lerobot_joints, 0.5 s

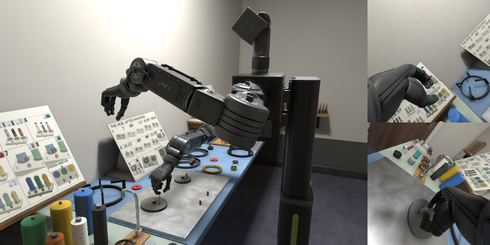R joints 45 2 -83 93 30 -57 17, 373 200 62, 8 4 -100, 33 94 7, 6, tips 15 26 90, 15 53 92, 5 36 62, -8 34 55, -18 33 50. L joints 99 103 -78 125 90 -51 11, 439 381 400, 34 -9 -94, -91 24 -35, 22, tips 13 -22 104, 20 -56 105, 5 -56 105, -8 -34 55, -18 -33 50. Torso joints 779. Base. Camera -61 1082 555, 35 -91 -21, -93 -36 0
{"right_j1.pos": 45.2, "right_j2.pos": 2.2, "right_j3.pos": -82.5, "right_j4.pos": 92.8, "right_j5.pos": 30.3, "right_j6.pos": -57.2, "right_j7.pos": 17.4, "right_grip.pos": 8, "right_thumb_x.pos": 14.9, "right_thumb_y.pos": 26.0, "right_thumb_z.pos": 90.2, "right_index_x.pos": 14.6, "right_index_y.pos": 53.3, "right_index_z.pos": 92.1, "right_middle_x.pos": 5.5, "right_middle_y.pos": 36.3, "right_middle_z.pos": 62.4, "right_ring_x.pos": -8.1, "right_ring_y.pos": 33.8, "right_ring_z.pos": 55.0, "right_little_x.pos": -17.5, "right_little_y.pos": 32.8, "right_little_z.pos": 50.2, "left_j1.pos": 98.5, "left_j2.pos": 102.7, "left_j3.pos": -77.8, "left_j4.pos": 125.4, "left_j5.pos": 90.4, "left_j6.pos": -51.0, "left_j7.pos": 11.2, "left_grip.pos": 27, "left_thumb_x.pos": 12.6, "left_thumb_y.pos": -22.1, "left_thumb_z.pos": 104.4, "left_index_x.pos": 19.7, "left_index_y.pos": -56.4, "left_index_z.pos": 105.4, "left_middle_x.pos": 5.2, "left_middle_y.pos": -56.3, "left_middle_z.pos": 105.4, "left_ring_x.pos": -8.5, "left_ring_y.pos": -33.6, "left_ring_z.pos": 55.0, "left_little_x.pos": -18.1, "left_little_y.pos": -32.9, "left_little_z.pos": 49.6, "t1.pos": 778.6, "forward.pos": 0.0, "left.pos": 0.0, "turn_left.pos": 0.0}

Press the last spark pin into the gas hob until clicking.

{"right_j1.pos": 44.5, "right_j2.pos": 2.3, "right_j3.pos": -82.9, "right_j4.pos": 91.4, "right_j5.pos": 29.9, "right_j6.pos": -55.6, "right_j7.pos": 16.9, "right_grip.pos": 8, "right_thumb_x.pos": 15.0, "right_thumb_y.pos": 26.1, "right_thumb_z.pos": 90.2, "right_index_x.pos": 14.6, "right_index_y.pos": 53.1, "right_index_z.pos": 92.0, "right_middle_x.pos": 5.4, "right_middle_y.pos": 36.5, "right_middle_z.pos": 61.9, "right_ring_x.pos": -8.1, "right_ring_y.pos": 34.0, "right_ring_z.pos": 54.3, "right_little_x.pos": -18.2, "right_little_y.pos": 32.8, "right_little_z.pos": 49.5, "left_j1.pos": 98.5, "left_j2.pos": 102.6, "left_j3.pos": -77.9, "left_j4.pos": 125.2, "left_j5.pos": 90.4, "left_j6.pos": -51.0, "left_j7.pos": 11.1, "left_grip.pos": 27, "left_thumb_x.pos": 12.8, "left_thumb_y.pos": -22.3, "left_thumb_z.pos": 104.4, "left_index_x.pos": 19.7, "left_index_y.pos": -56.3, "left_index_z.pos": 105.4, "left_middle_x.pos": 5.5, "left_middle_y.pos": -56.6, "left_middle_z.pos": 104.7, "left_ring_x.pos": -8.5, "left_ring_y.pos": -33.6, "left_ring_z.pos": 54.7, "left_little_x.pos": -17.9, "left_little_y.pos": -32.9, "left_little_z.pos": 49.7, "t1.pos": 778.5, "forward.pos": -0.1, "left.pos": -0.1, "turn_left.pos": 0.0}
